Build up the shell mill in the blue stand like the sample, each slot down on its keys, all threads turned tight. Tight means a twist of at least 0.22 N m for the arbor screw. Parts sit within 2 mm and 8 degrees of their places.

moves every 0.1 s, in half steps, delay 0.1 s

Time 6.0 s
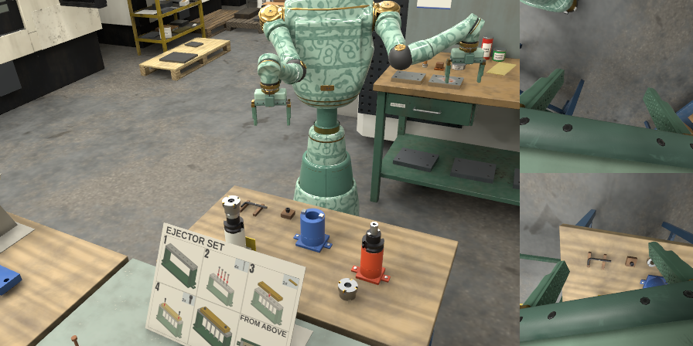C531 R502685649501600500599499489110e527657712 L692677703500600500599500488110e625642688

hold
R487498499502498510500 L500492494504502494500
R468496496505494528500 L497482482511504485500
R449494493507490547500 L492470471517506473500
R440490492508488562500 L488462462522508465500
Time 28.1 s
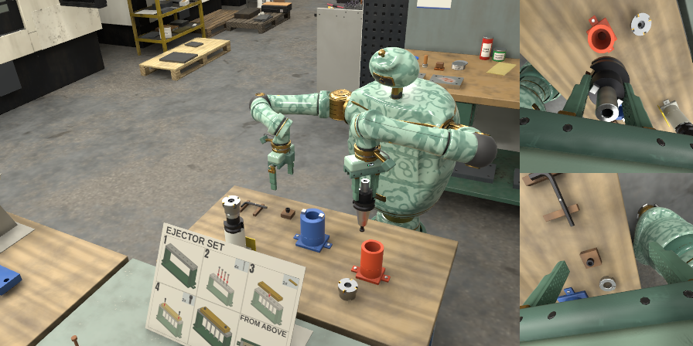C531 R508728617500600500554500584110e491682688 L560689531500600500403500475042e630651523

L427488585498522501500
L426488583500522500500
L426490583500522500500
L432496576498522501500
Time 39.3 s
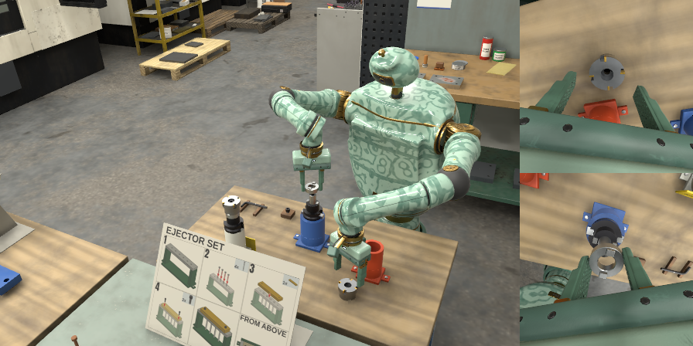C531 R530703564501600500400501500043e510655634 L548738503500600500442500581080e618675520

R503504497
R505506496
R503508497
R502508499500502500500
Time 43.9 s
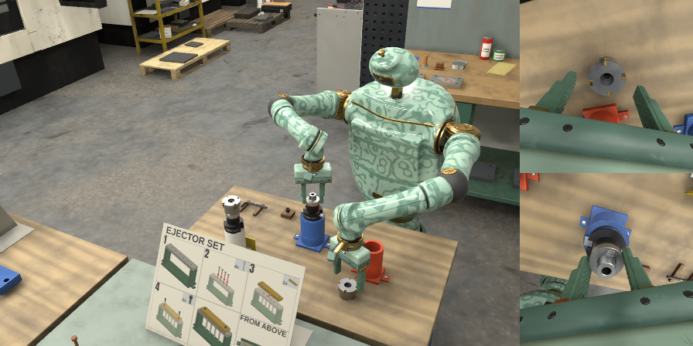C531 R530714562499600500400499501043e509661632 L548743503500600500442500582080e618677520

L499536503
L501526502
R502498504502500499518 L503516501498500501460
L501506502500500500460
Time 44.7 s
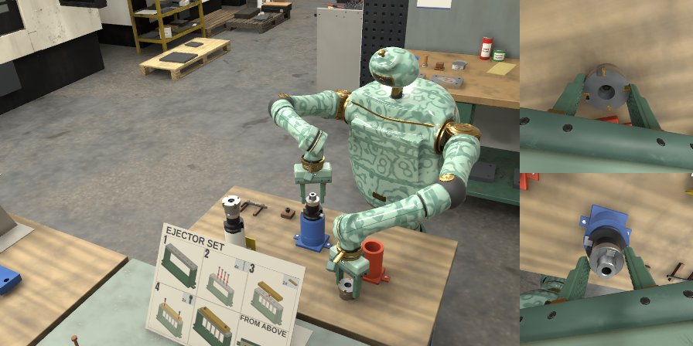C531 R530714563500600501400500501061e509661632 L548751503500600500443500582056e617682520

hold
R502492499 L501492502
R502480499500502500500 L499484503
R501462502500504500500 L498464510501502502500
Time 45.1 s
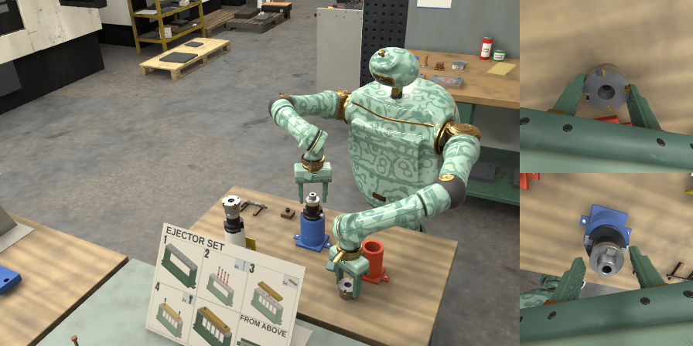C531 R530713563500600501400500501061e510661632 L548750503500600500443500582056e617682520

R500448506498508501500 L495444524500506500500
R496444512498512501500 L490424543500512500500
R491450525500514500479 L482416562500516500500
R481476547500518500500 L476414577500520500500
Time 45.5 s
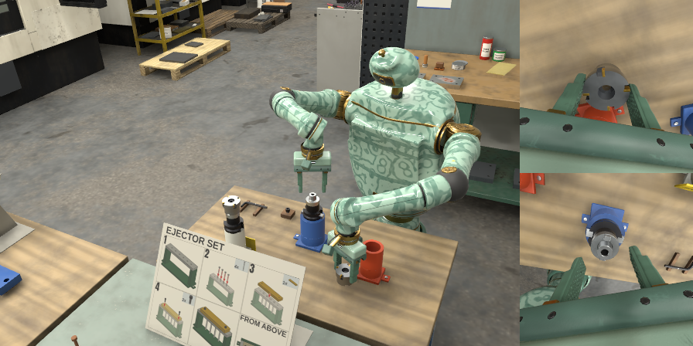C531 R530703564500600500400500508059e511656633 L546739509500600500448500586056e618676521

R470504569500522500500 L473412591500522500500
R459530589500526500500 L471410597500524500500
R453546602500530500500 L471410597500526500500
R452556609502530499500 L471412597500526500500
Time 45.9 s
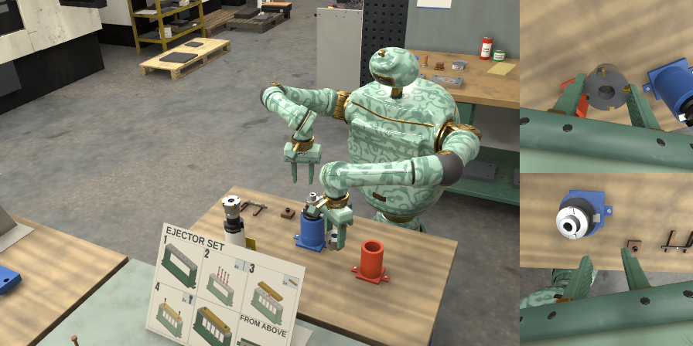C531 R522705579499600500403499525040e503656646 L540721527500600500463500593056e614665524

R453558606502530499500 L473410598500524500500
R460560590502528499500 L473410598500524500500
R471564571500524500500 L474414593500524500500
R482572544502520499500 L474422589500524500500
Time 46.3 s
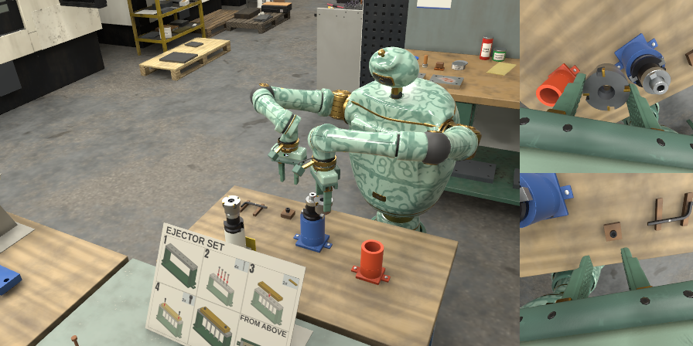C531 R513718599500600500411500545040e493664667 L535703548500600500481500598056e607654533

R491576525502518499500 L477434581500522500500
R498570510500514500500 L483464563500518500500
R500558504500512500500 L490496543501516502500
R503542501500508500500 L494520522501512502500
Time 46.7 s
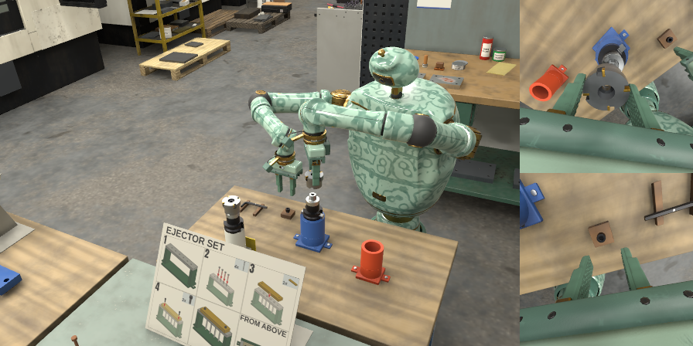C531 R511733604501600500417500556040e491673674 L530693563500600500496500600056e600646544

R502526499 L499532507500508500500
R502512499501502502500 L501530502
L503518501500502500500
L503506501
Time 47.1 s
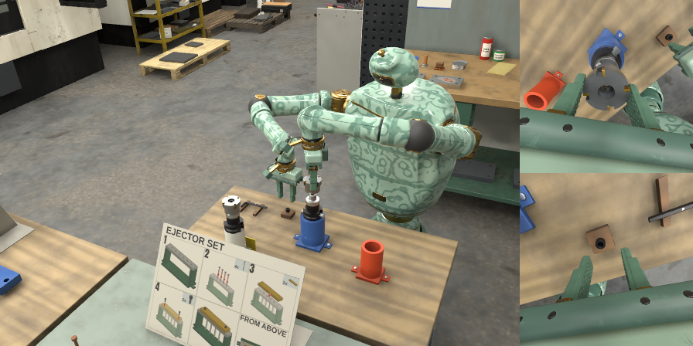C531 R511738604500600501419500558040e491677673 L529699565500600500501500600056e599650543

R501496502
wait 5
L503494501
hold
hold
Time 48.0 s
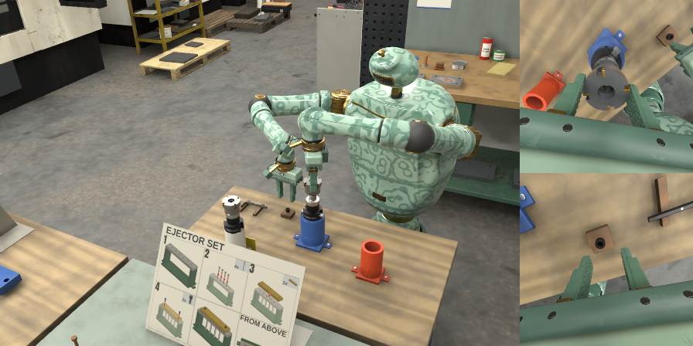C531 R511738604500600501419500558040e491677673 L529700565500600500502500600056e599650543

L503496501
hold
L502498499
L502500499
L502504499500498500500
L503506501
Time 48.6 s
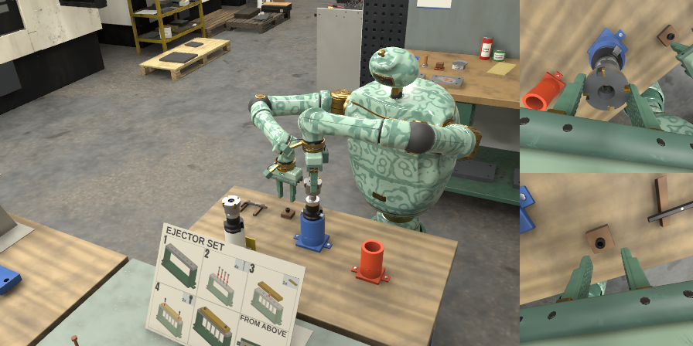C531 R511738604500600501419500558040e491677673 L530701564500600500502500600056e599651542

L501506502
L501506502
L501506502
L502508499
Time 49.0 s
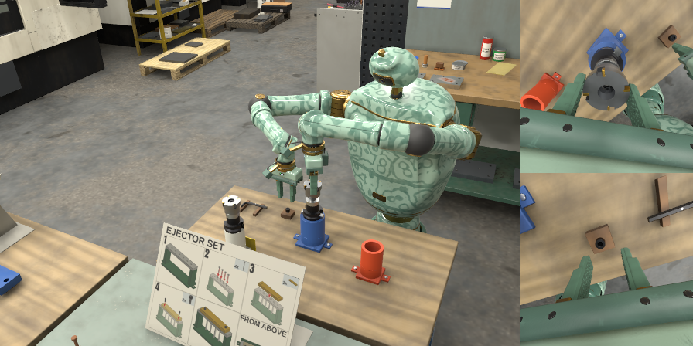C531 R511738604500600501419500558040e491677673 L529703564500600500501500600056e599652542

L502508499
L503506501
L501506502
L501506502
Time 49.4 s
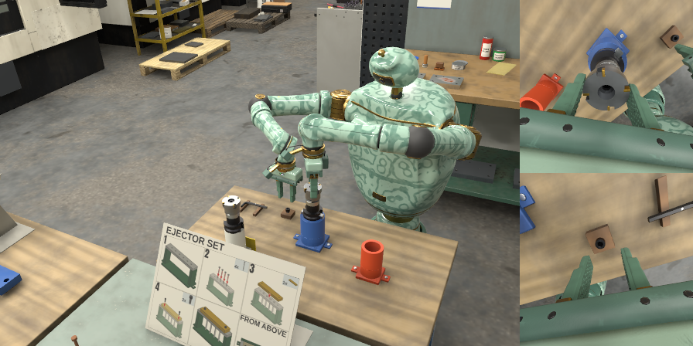C531 R511738604500600501419500558040e491677673 L530706564500600500501500600056e599653541

L503506501
L503504501
L503502501
hold
L501496502
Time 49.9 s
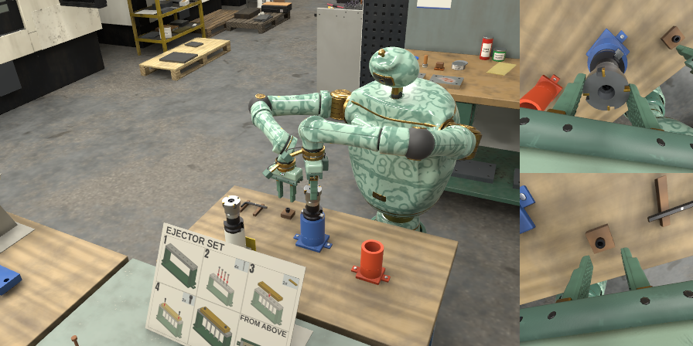C531 R511738604500600501419500558040e491677673 L530707564500600500501500600056e599654541

hold
hold
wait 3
R503504497500494500500 L503496501
R503510492500488500500
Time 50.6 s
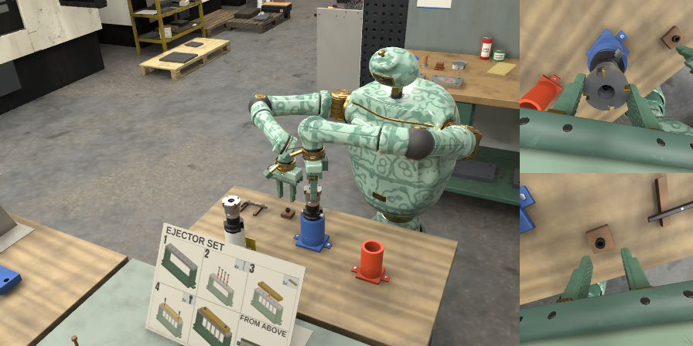C531 R511738604500600501419500558040e491677673 L529707564500600500501500600056e598654541

R504520488498486501500
R504528488498486501500
R504532494498490501500
R502530499500494500500
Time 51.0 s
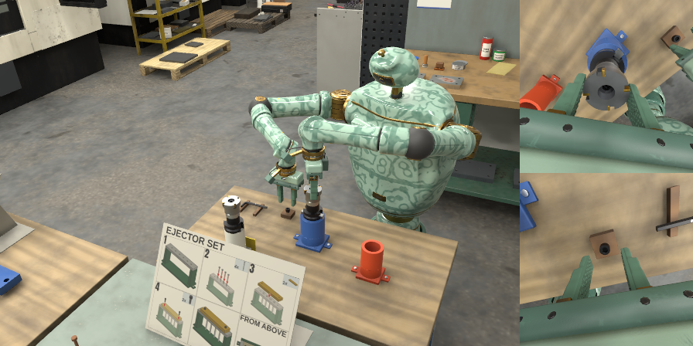C531 R511742601500600500414500550040e491679671 L530707564500600500501500600056e599654541

R501524502
R500514500
R501506502
R503502501500500500460 L501500502500500500518
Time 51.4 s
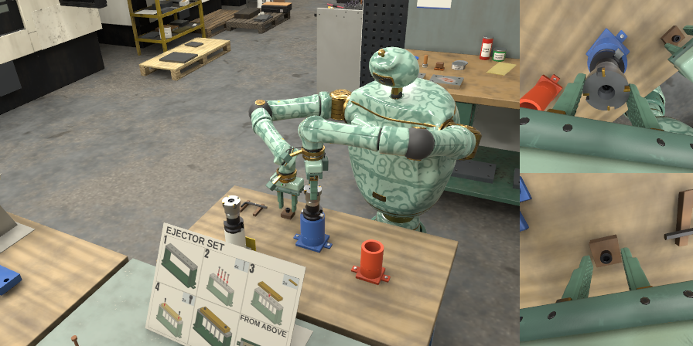C531 R511748601500600500412500548040e491682670 L530707564500600500501500600056e599654541

hold
hold
hold
R500496500498502501500 L503498501
R500490500 L503490501
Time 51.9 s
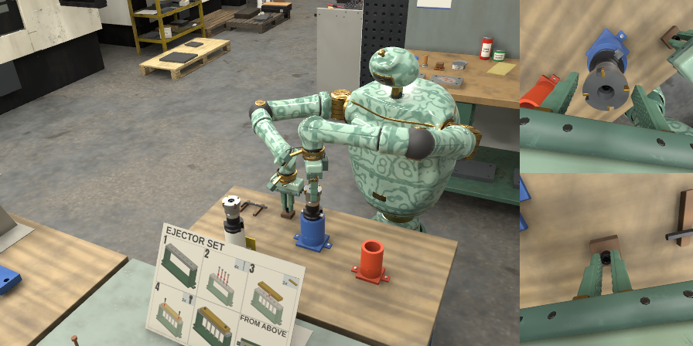C531 R512748601500600500412500548013e491682670 L529707564500600500501500600074e598654541

R501480502500504500500 L503480501
R501460502500508500500 L501462502
R500442500500514500500 L502448499
R502426499500516500500 L510442494
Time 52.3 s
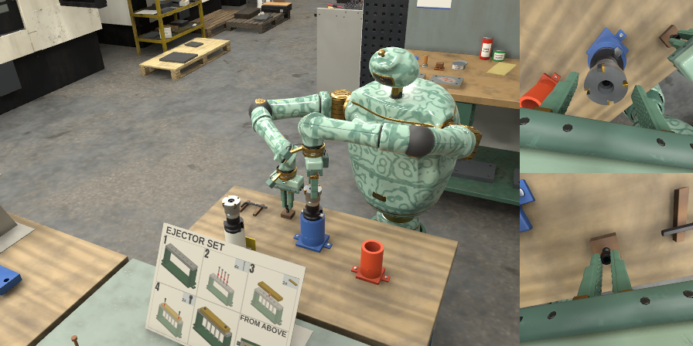C531 R511744601500600500414500551013e491680671 L530703564500600500501500600074e599652542

R504416498500520500500 L521448483
R507410491500522500500 L542468465
R510406478502526499500 L561492449
R519402462502530499500 L577514431
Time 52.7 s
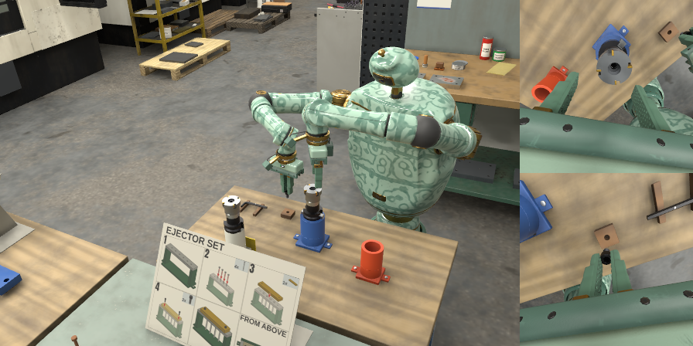C531 R512727601500600499422500563013e491672671 L534693561500600500501500600074e604646541

R526400448500534500500 L588530420
R533402439500538500500 L595538417
R534406432500540500500 L597538416
R539418423500540500500 L595536417
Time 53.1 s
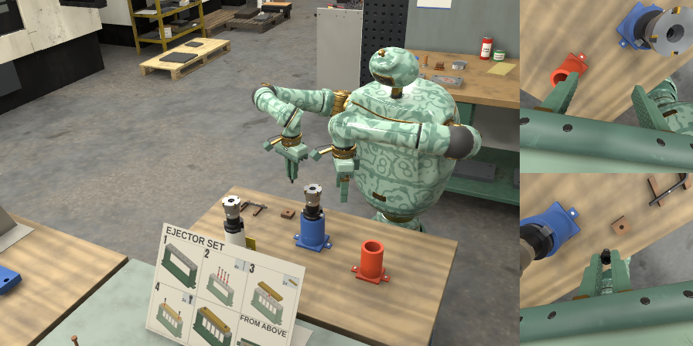C531 R517706590500600500440500580013e496660660 L551698545499600500501500600074e622649526

R543432415500540500500 L594536420
R544458412498536501500 L585534428
R542480418499532503500 L572528438
R530498438498524501500 L550520458
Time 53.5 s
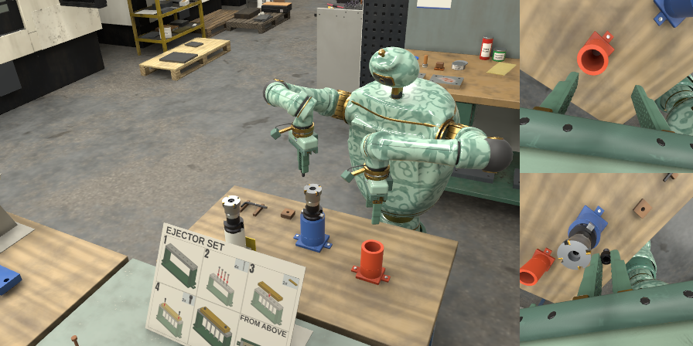C531 R525691573500600501466499594013e507652642 L570706528499600500501500600074e643654518

R519510457498516501500 L530512474
R509514479 L513504490
R504514494
hold
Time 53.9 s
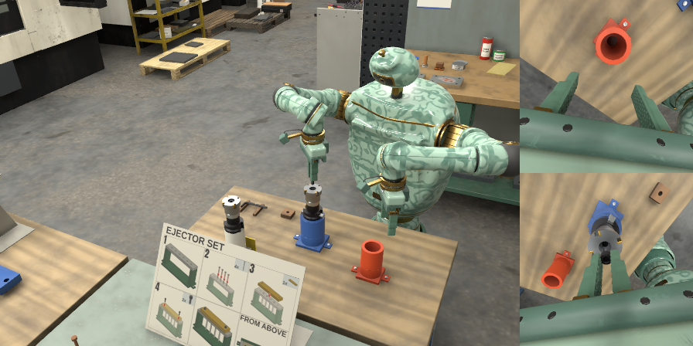C531 R530693563500600501478499598013e514652632 L578709521500600500501500600074e651657517

hold
hold
R500500500
R500502500
R501506502
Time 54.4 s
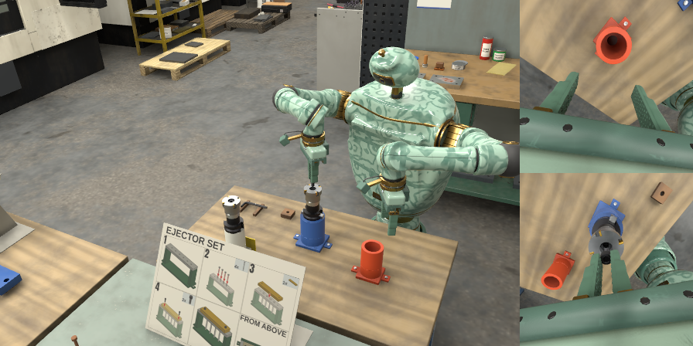C531 R531694562500600500478500598013e513653632 L578709521500600500501500600074e651657517

R501508502
R501510502
R500510500
R500510500
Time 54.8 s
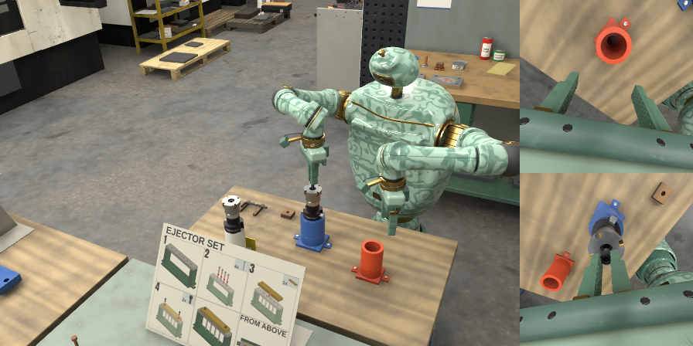C531 R531695563500600500478500598013e513654632 L578709521500600500501500600074e651657517

R500510500
R501510502
R501510502
R501510502
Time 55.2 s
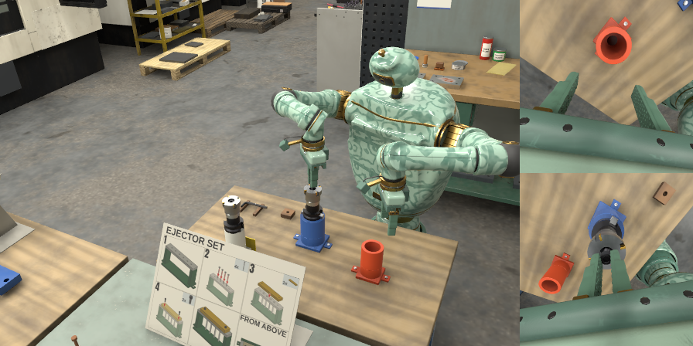C531 R530698562500600500478500598013e512656632 L578709521500600500501500600074e651657517

R501510502
R501510502
R500508500
R500506500
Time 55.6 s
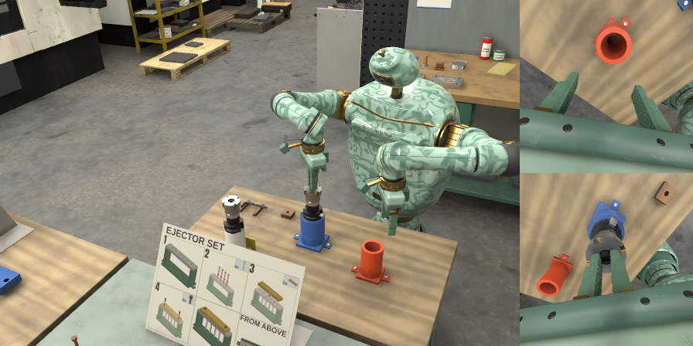C531 R530700563500600500478500598013e511657632 L578709521500600500501500600074e651657517

R503504501
hold
hold
hold
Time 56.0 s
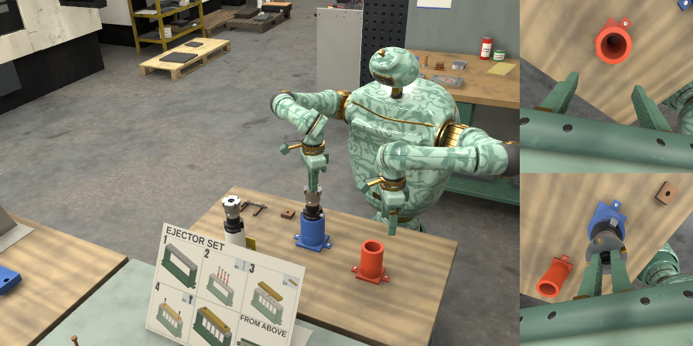C531 R530701562500600500478500598013e511658632 L578709521500600500501500600074e651657517

R500502500500500500518
hold
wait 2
R501498502
R501490502500502500500
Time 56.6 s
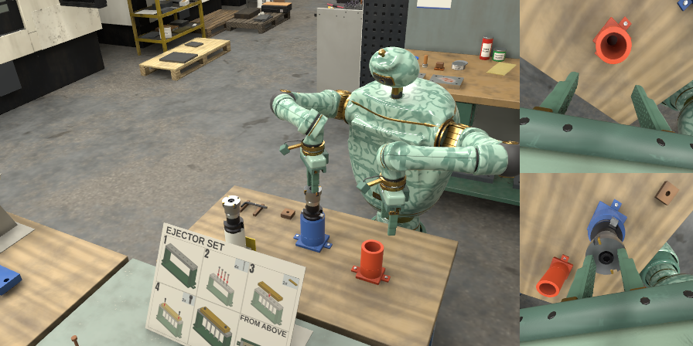C531 R530701562500600500478500598031e511658632 L578709521500600500501500600074e651657517

R497478503498504501500
R495466509496504500500
R482472525493508499488
R465490545490516498500
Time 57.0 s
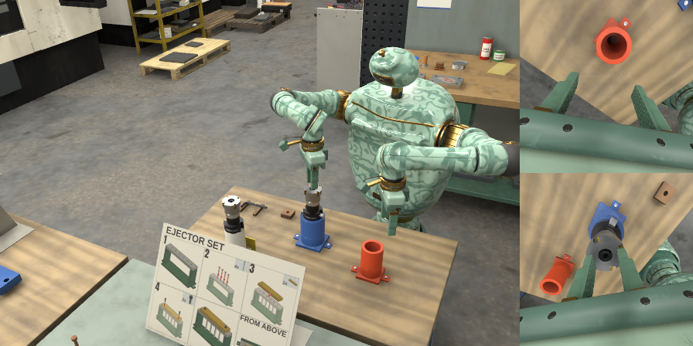C531 R530697563500600499480501598031e511656633 L578709521500600500501500600074e651657517

R444516564486522497500
R432538580482524499500
R426552592480526500500
R423554595480528500500
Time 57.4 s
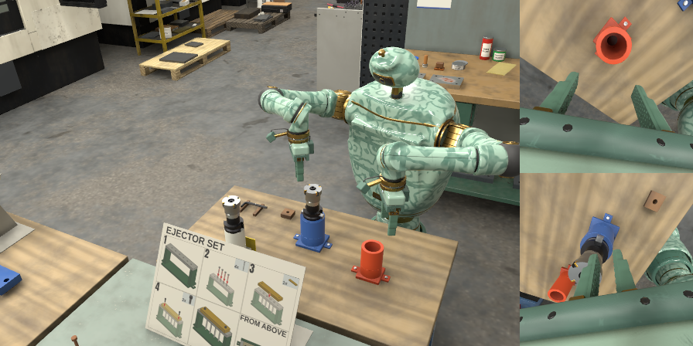C531 R519700575500599488494512599019e499661650 L578709521500600500501500600074e651657517

R421554596480530500500
R421556596481530501500
R419556597482528503500
R419556597483528505500
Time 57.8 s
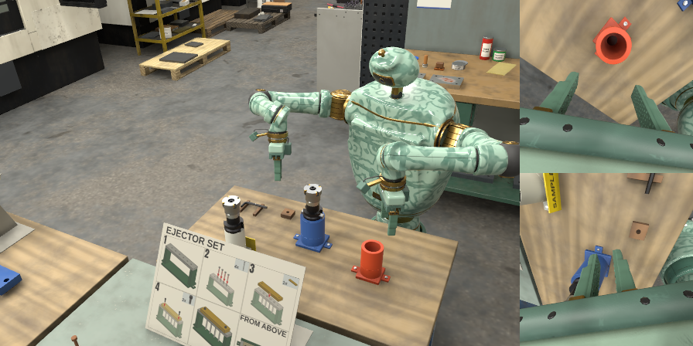C531 R502712595496596473515527595019e491675680 L578709521500600500501500600074e651657517

R424556588483528505500
R435560577483526507500
R450564558486522508500 L502500499
R468574537488518507500
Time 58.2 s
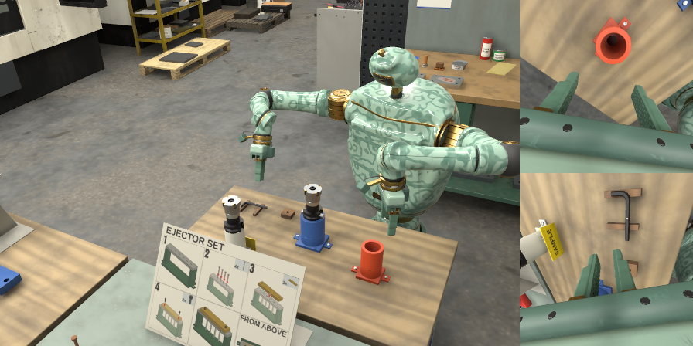C531 R486724614486591462532541585019e495684707 L578709521500600500501500600074e651657517

R484574518491516504500
R492570508493514503500
R498556501493510505500
R500538500
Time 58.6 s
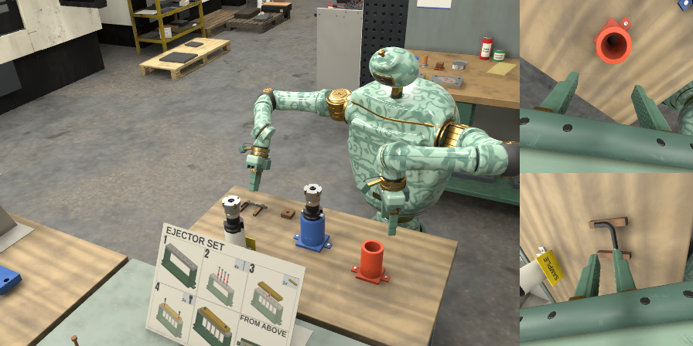C531 R481740619478588457541548578019e499688715 L578709521500600500501500600074e651657517

R501520502498502501500
hold
hold
hold
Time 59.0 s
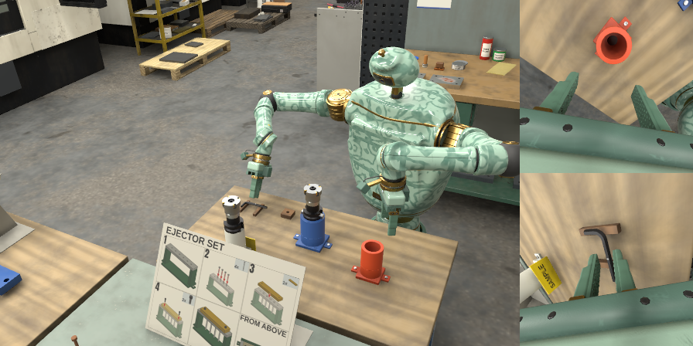C531 R481745619476587456542550575019e500690715 L578709521500600500501500600074e651657517

R498506496
R495514493
R492524490
R491528489501500502500
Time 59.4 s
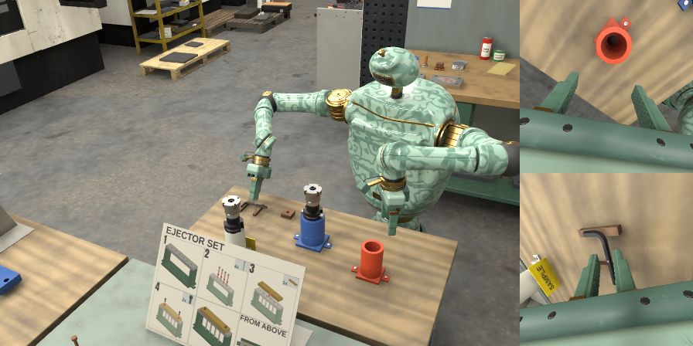C531 R480747618476587456542550576019e499691714 L578709521500600500501500600074e651657517

R494522490
R498514494
R499506498
R500502500498500501481
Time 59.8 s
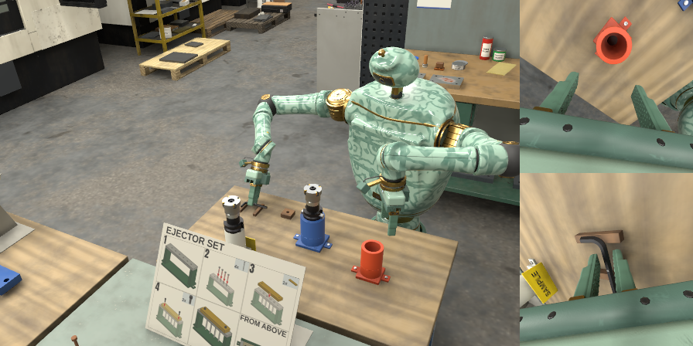C531 R479752616475587457542550576019e498693712 L578709521500600500501500600074e651657517

hold
hold
hold
R500496500
R502490499
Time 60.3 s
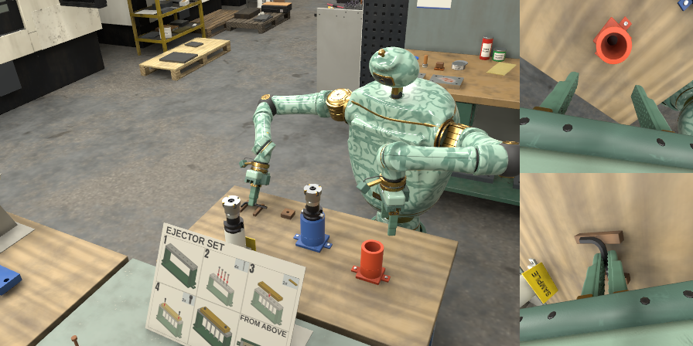C531 R479752616475586456542551575007e498693712 L578709521500600500501500600074e651657517

R504482498502498499500
R511466495507488497500
R519450488515472494500
R532436478526452489500e477470451
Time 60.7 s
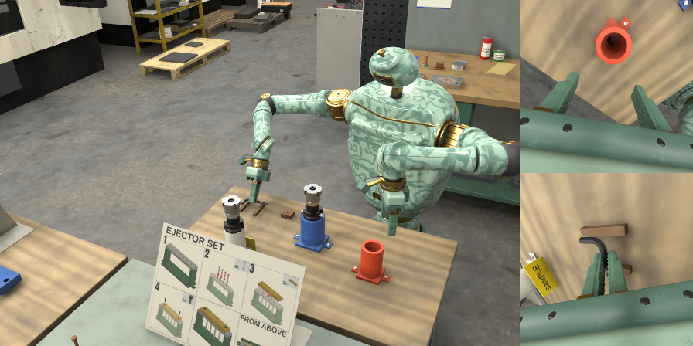C531 R480747615479588458538547580007e498692711 L578709521500600500501500600074e651657517

R544428471537434489500e469458420
R552422468545420494500
R553420465550412501500
R550418464551410509500
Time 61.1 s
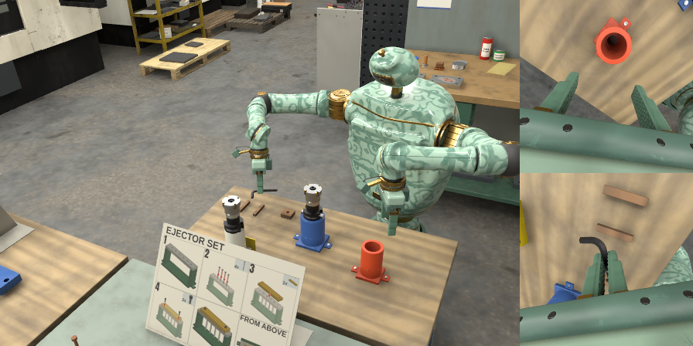C531 R489732609500598479494521598007e492684697 L578709521500600500501500600074e651657517

R548416465550410516500
R544414464547410524500
R540416460541410531500
R539420453533412538500
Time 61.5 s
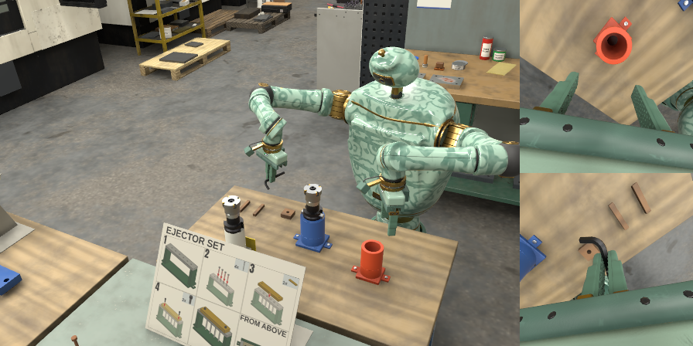C531 R498715602488599512434484573007e493665670 L578709521500600500501500600074e651657517

R541424448527412545500
R544430440520410548500
R550438432512410549500
R554442426502412551500
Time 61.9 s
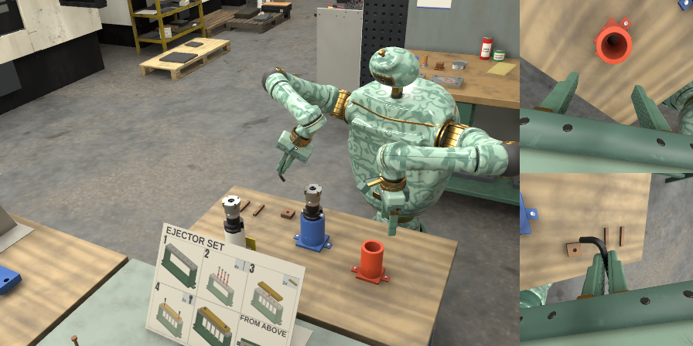C531 R507700590449585508416448515007e505645653 L578709521500600500501500600074e651657517

R558444422495412550500
R559450423486416545500
R556460431481424538500
R545476447484440528500
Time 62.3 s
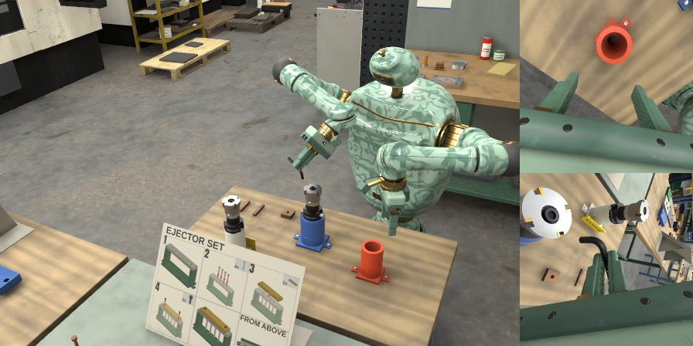C531 R519689574430562465445421473007e515635648 L578709521500600500501500600074e651657517

R532492463488460518500
R518506480492480508500
R508510492496492502500
R502508499497498499500
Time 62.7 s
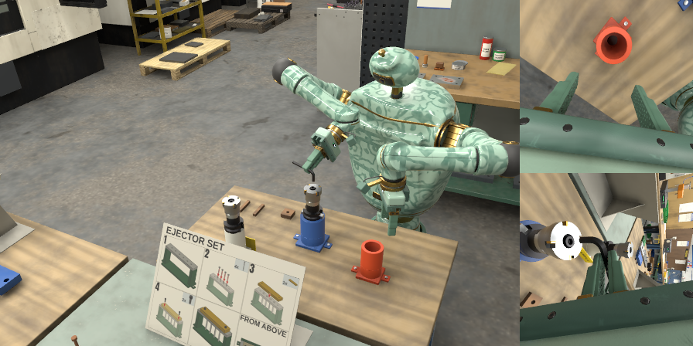C531 R525688567435550443462414466007e514635648 L578709521500600500501500600074e651657517

R499502503
hold
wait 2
R500502500
R499506503500498500500
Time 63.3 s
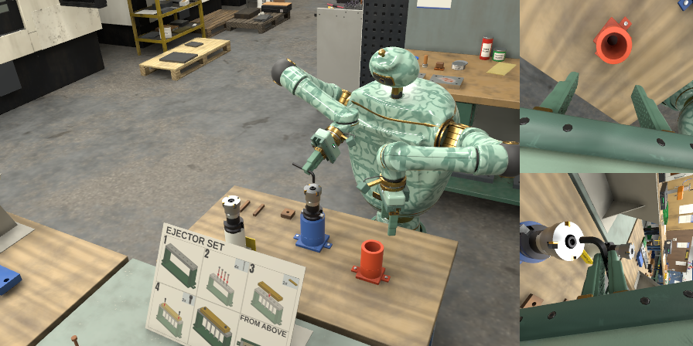C531 R525689567435550443462414467007e514636648 L578709521500600500501500600074e651657517

R499508503
R499508503501498502500
R499510503
R499510503500498500500
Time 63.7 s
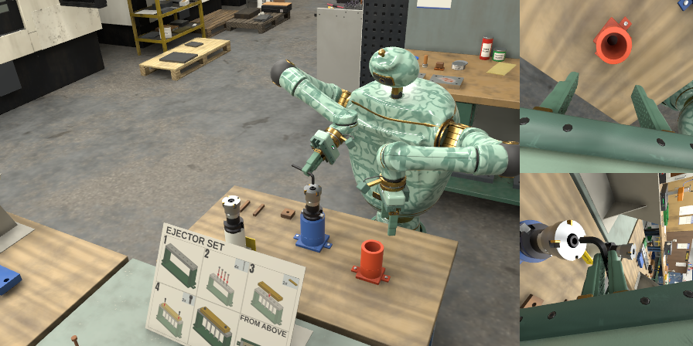C531 R525690567436550442463413466007e513637648 L578709521500600500501500600074e651657517

R498510501
R500510500e503498497
R501510502e509492496
R503510501e509492496
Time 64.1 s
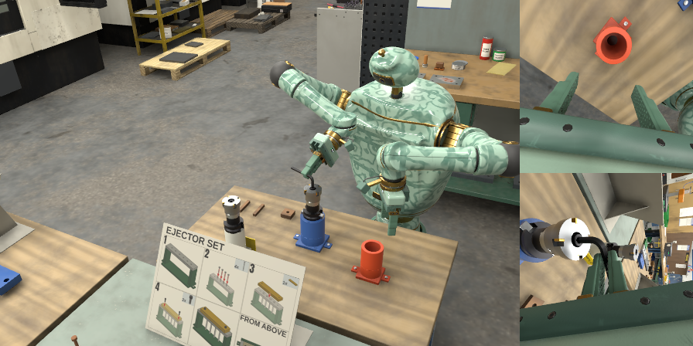C531 R524693567436550442463414466007e513637648 L578709521500600500501500600074e651657517

R503508501
R501508502
hold
hold
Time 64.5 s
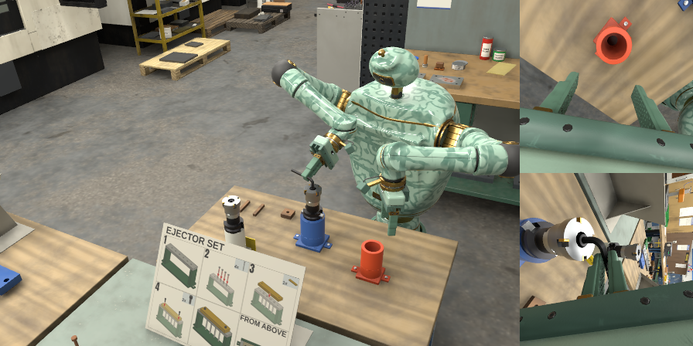C531 R524695567436550442463413466007e514636647 L578709521500600500501500600074e651657517

hold
R504500505500516500500
R508500508502536499500
R510500509502552499500
